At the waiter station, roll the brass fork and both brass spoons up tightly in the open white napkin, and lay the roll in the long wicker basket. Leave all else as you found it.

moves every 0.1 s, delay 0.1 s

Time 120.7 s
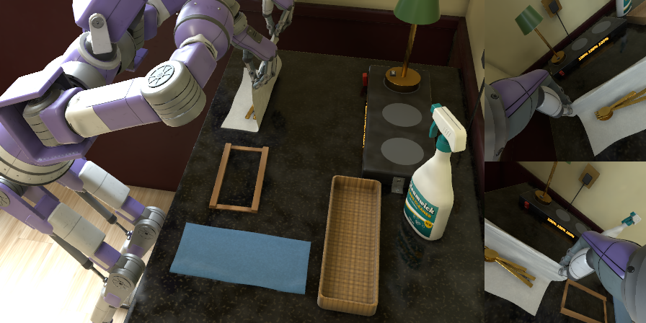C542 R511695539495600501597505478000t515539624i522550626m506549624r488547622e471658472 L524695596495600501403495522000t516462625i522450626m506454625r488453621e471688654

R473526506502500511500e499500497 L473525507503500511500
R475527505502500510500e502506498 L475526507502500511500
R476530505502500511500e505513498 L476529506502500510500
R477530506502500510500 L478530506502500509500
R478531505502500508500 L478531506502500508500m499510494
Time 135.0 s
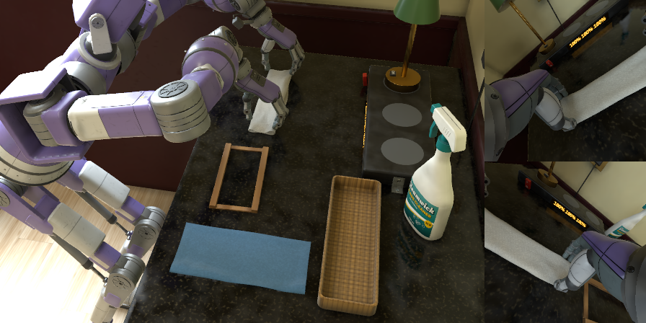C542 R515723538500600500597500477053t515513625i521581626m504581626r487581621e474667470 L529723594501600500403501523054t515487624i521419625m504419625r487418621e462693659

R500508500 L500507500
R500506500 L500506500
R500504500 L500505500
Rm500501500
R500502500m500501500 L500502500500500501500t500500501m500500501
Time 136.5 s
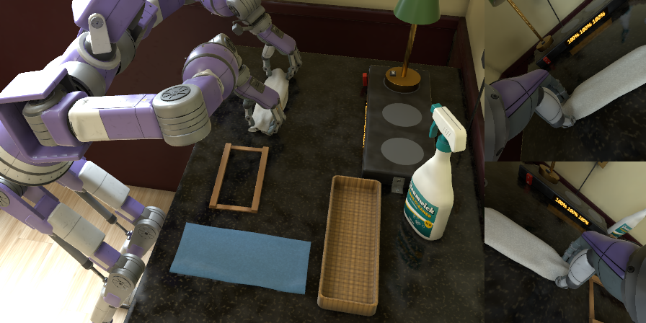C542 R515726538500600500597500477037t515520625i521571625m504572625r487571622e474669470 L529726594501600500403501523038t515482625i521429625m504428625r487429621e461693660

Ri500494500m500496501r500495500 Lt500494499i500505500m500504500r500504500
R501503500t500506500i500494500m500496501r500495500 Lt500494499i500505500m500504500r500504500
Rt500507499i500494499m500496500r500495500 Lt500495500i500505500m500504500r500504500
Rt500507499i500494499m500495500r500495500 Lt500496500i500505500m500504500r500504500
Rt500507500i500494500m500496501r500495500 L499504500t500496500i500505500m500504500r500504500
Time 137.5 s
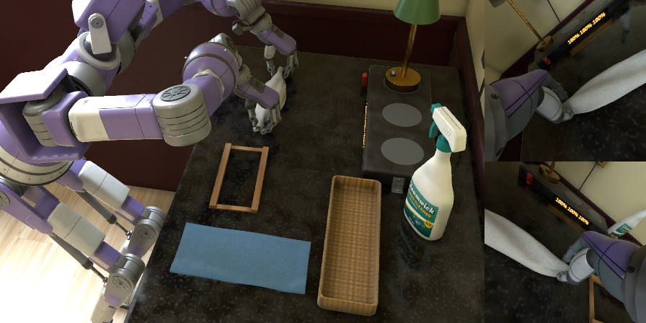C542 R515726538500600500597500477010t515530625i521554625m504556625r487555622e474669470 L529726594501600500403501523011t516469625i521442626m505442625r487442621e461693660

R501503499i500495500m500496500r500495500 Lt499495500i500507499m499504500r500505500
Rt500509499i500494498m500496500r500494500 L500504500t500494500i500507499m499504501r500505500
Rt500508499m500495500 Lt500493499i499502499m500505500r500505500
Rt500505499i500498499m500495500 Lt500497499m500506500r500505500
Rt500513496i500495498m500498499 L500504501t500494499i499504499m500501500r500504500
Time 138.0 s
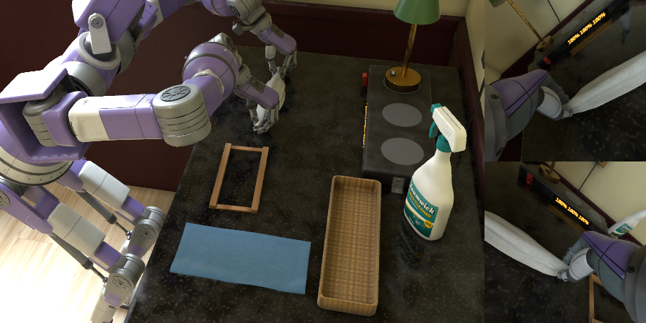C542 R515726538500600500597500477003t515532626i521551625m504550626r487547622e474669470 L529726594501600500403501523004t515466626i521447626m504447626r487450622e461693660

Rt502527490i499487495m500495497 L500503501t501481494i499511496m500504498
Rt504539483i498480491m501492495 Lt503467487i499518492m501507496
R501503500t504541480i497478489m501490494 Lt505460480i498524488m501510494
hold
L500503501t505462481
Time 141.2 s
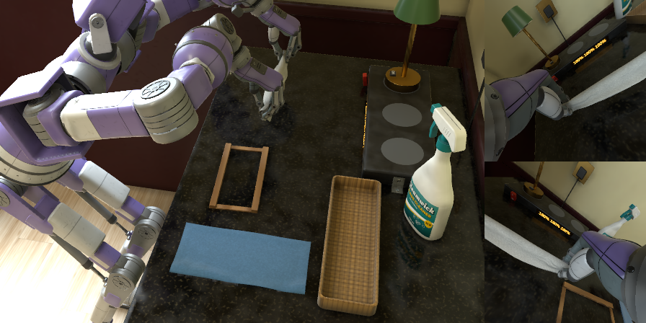C542 R518707526508600498597492477001t515535625i521551626m503551625r487547622e467660461 L531707584508600498403508523000t515463625i521448626m503449625r487453622e475695651

R505493451499500496500 L504493452500500496500e536501463
R505494451498500496500 L504494452500500495500e533501460
R505495451498499496500 L505495452499499496500e530500458
R507495451499499496500 L506495452499499496500e526497458
R509496451499500496500 L507496453499500496500
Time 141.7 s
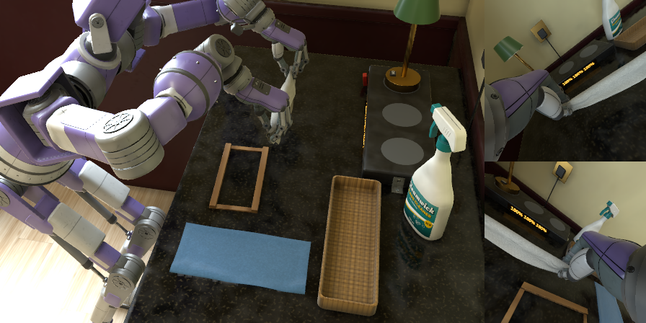C542 R521703500516599496596484479001t515535625i521551626m503551625r487547622e452664440 L534703557515599497404516521000t515463625i521448626m503448625r487453622e494696630

R511497452499500496500 L510497454499500496500
R513498453499500496500 L512499454499499496500
R515499453500500496500 L515500454499499496500
R517500453500500497500 L517501455499500496500
R518500454499500497500e485506491 L518501455499500496500
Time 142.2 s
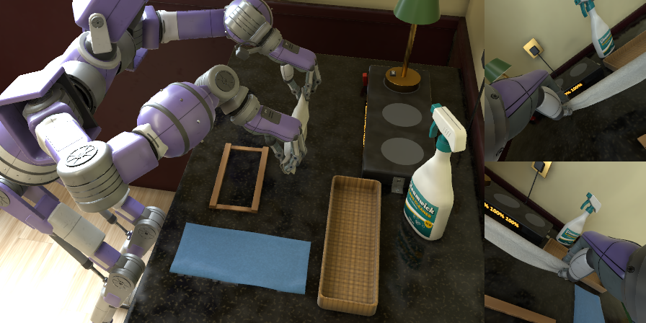C542 R527702474523597495595477479001t515535625i521551626m503551625r487547622e439671429 L540702531522597495405523520000t515463625i521448626m503448625r487453622e504694606

R519501454499500496500 L518501455499500496500
R519501453499499496500 L518502455499500496500e502493462
R519501454499499496500 L518502456499500496500
R519500454499500496500 L519501456499500496500
R519500455499500496500 L519502456499500496500
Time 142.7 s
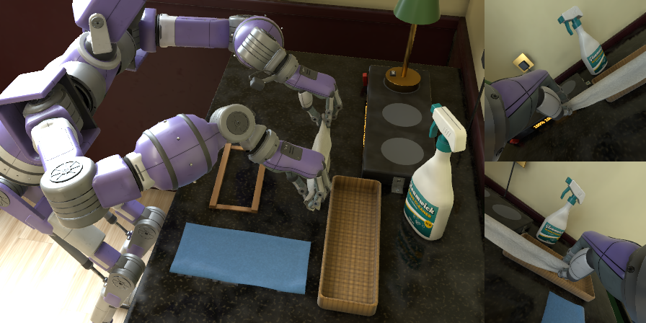C542 R537702448528596494594471481001t515535625i521551626m503551625r487547622e433675425 L549702506529596494406529520000t515463625i521448626m503448625r487453622e505691584

R519501454499500496500 L519502456499499496500
R519502455500500496500 L519503456499499496500e488492458
R520506456500500496500 L519508457499500496500e486485460
R519511460499500496500 L519512462499500496500e484484464
R514517475 L515516477e489490477
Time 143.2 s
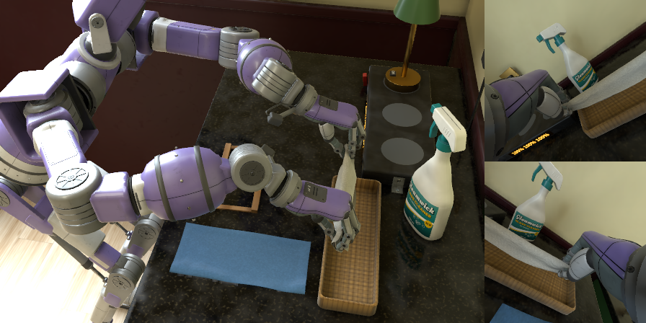C542 R547703424534594493592465481001t515535625i521551626m503551625r487547622e435679425 L559704481534594494408535518000t515463625i521448626m503448625r487453622e500686560

R508518491 L509518493e497498493
R504511499 L506512501e500501503
L503505502
hold
hold
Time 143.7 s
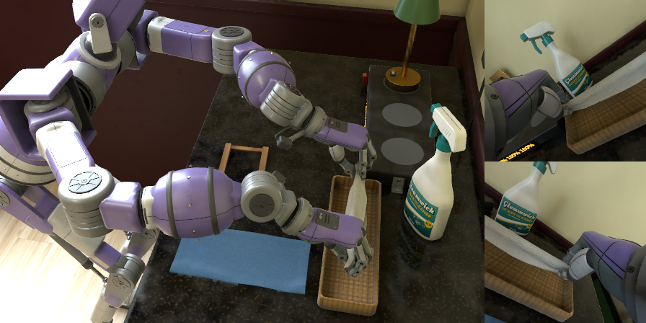C542 R552710417536593492591463482001t515535625i521551626m503551625r487547622e438682426 L563710475536593493409537518000t515463625i521448626m503448625r487453622e496684553

hold
hold
hold
R499510497 L498510493
R497520495500499500500 L495520487499500499500
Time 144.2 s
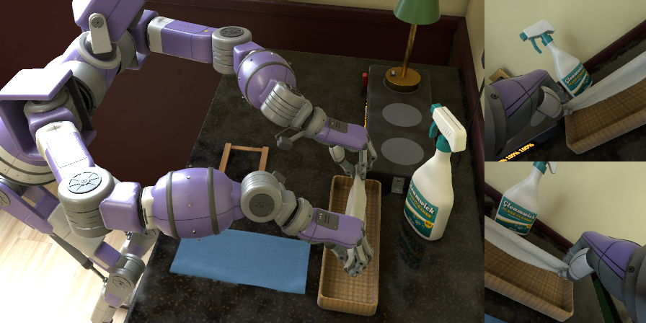C542 R552710417537593492591463482001t515535625i521551626m503551625r487547622e438682426 L563710474536593493409537518000t515463625i521448626m503448625r487453622e497684553

R493523496 L492523490
R492518500 L492519498
R496513502 L496513501
R500510501 L500510500
R505508500501500501500 L505507498500500502500
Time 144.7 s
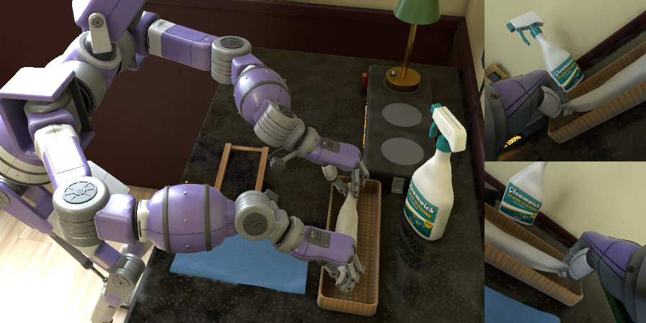C542 R549720416537593492591463482001t515535625i521551626m503551625r487547622e434686424 L560721471537593492409538518000t515463625i521448626m503448625r487453622e496690552

R509505499 L509505498
R511503498501500502500 L510503498501500502500
R510502498500500502500 L509502499501500502500
R506501499 L506501499
hold
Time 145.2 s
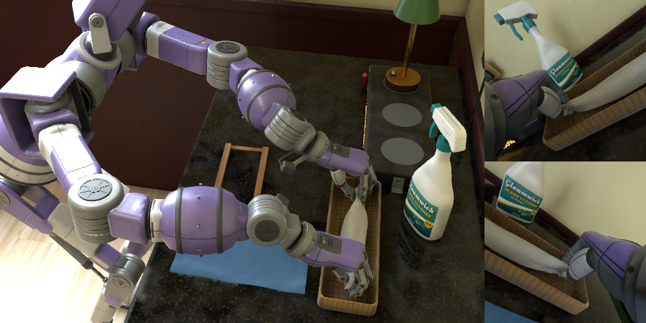C542 R553723415534594494592466482001t515535625i521551626m503551625r487547622e440686427 L565723470534594493408534518000t515463625i521448626m503448625r487453622e493690547

hold
hold
hold
hold
Rt504535483i498481491m502492495r500502500 L500499500t504467484i498521490m502508495r500498500
R500499500t502517493i500497498m501503499r499511501 Lt502485494i499505497m501497499r499489501
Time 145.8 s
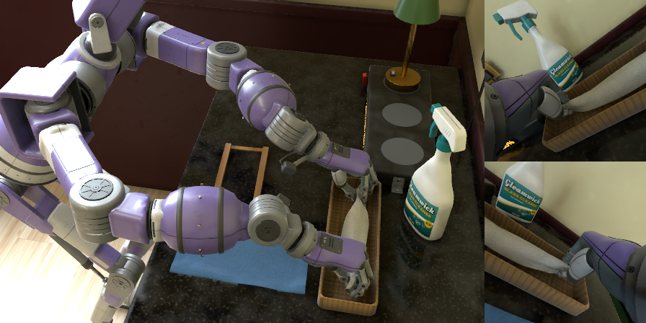C542 R554723415534594493592465482001t515535625i521551626m503551625r487547622e440687427 L565723470534594493408535518000t515463625i521448626m503448625r487453622e493690547

R500498500t500495499i500514501m501516500r499523502 L500499500t500507499i500488500m501487500r500484501
Rt500486499i499518500m501513499r499521500 L500498500t500515500i500482499m500487500r500483500
R500499500t499482500i499520499m501516499r501514499 Lt500519501i500482499m500484500r501490499
R500499500t500489501i500510499m500508500 L500499500t500511500i500490499m500491500r500491499
R500498500t500497501 L500499500t500503500i500497500m500496500r500494500
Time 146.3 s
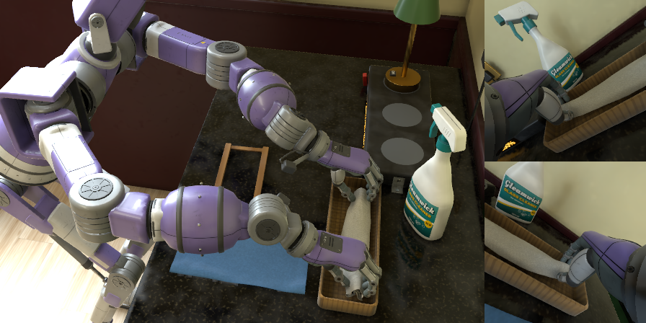C542 R554722415534594493592465482028t515525624i521569626m504568625r486570622e440686427 L565722470534594493408535518028t515475624i521431625m504433625r487434622e493690547

R500497500i500499500 L500498500i500501500
R500496500t500501500m500499500 L500496500
R500494500 L500494500
R500490500 L500489500
R500485500 L500484500
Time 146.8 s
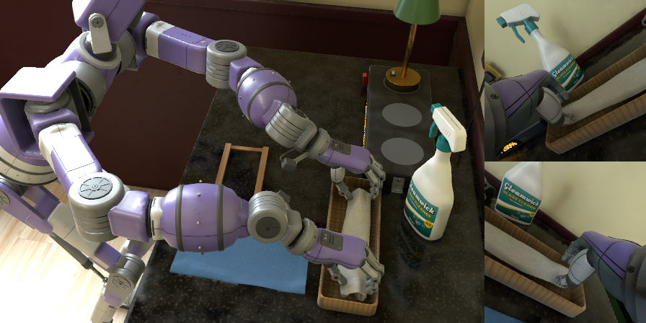C542 R554720415534594493592465482034t515522625i521572625m504571625r487572622e440686427 L565720470534594493408535518034t515478624i521429625m504429625r487428622e493689547

R500478500 L500478500
R498472500500500501500e500486500 L497473500e498482501
R486467502e490482498 L486468503500500501500e503474510
R473467505501500502500 L474466506500500503500e507474516
R463471506501500503500 L463470508501500504500
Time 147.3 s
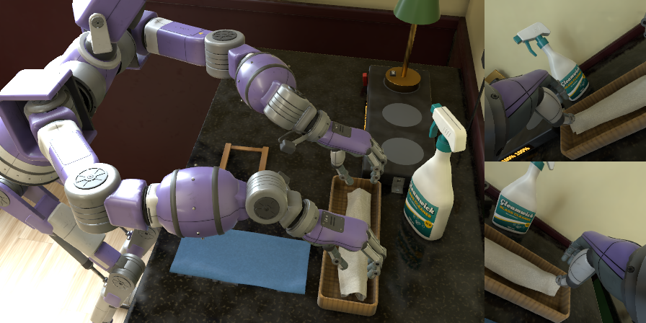C542 R551707415533594493592466482034t515522625i521572625m504571625r487572622e439680427 L562708471533594493408534518034t515478624i521429625m504429625r487428622e493681548

R458478507501500504500 L458478508501500504500e505477519
R457480507501500504500 L457480509501500504500e502473518
R457482507501500504500 L457481510501500504500e499472516
R465486506501500504500 L465485508501500503500e498479510
R476490504 L477490505501500503500e498488505
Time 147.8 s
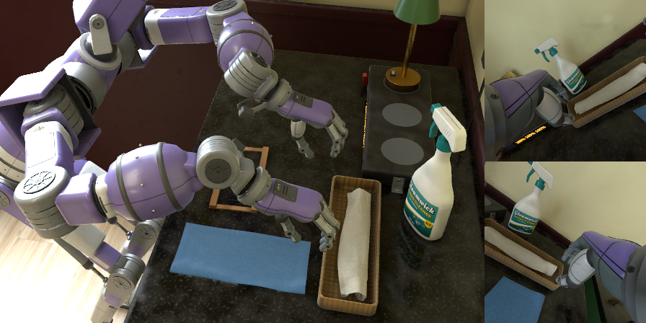C542 R529695419528596494594472481034t515522625i521572625m504571625r487572622e421677421 L540694476528596494406528518034t515478624i521429625m504429625r487428622e495667558

R489495502 L489496502
hold
R500500500500499501500
hold
hold
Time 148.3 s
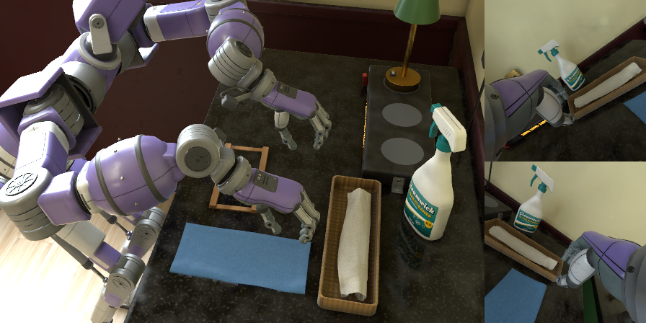C542 R522692420525597495595474482034t515522625i521572625m504571625r487572622e417676420 L534692477525597495405526519034t515478624i521429625m504429625r487428622e495664559

hold
hold
hold
hold
hold
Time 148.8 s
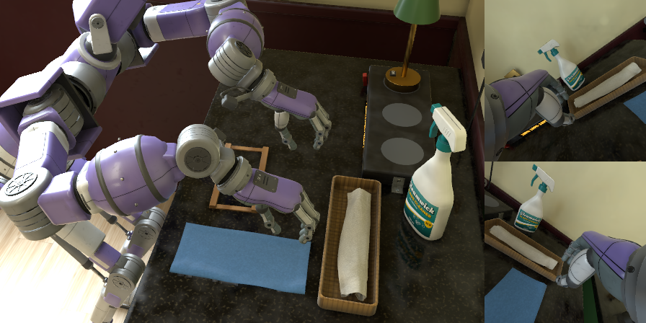C542 R522692420525597495595474482034t515522625i521572625m504571625r487572622e417676420 L534692477525597495405526519034t515478624i521429625m504429625r487428622e495664559

hold
hold
hold
hold
hold
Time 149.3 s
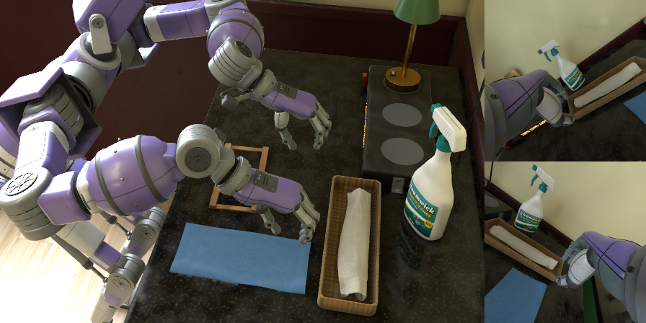C542 R522692420525597495595474482034t515522625i521572625m504571625r487572622e417676420 L534692477525597495405526519034t515478624i521429625m504429625r487428622e495664559

hold
hold
hold
hold
hold
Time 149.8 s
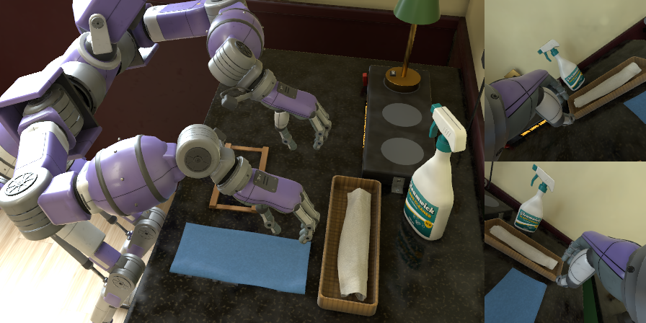C542 R522692420525597495595474482034t515522625i521572625m504571625r487572622e417676420 L534692477525597495405526519034t515478624i521429625m504429625r487428622e495664559

done
